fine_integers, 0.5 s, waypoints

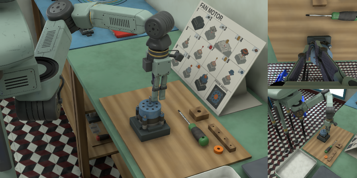R 607 28 128, 0 0 -100, -3 -100 0, 14. Base. Camera 122 -944 864, 32 77 -55, 92 -38 0
60719,2819,12758,31397,-491,-8,1443,0,0,0

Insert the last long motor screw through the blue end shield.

61122,2206,15375,31340,-1457,-311,1696,6,-6,-2
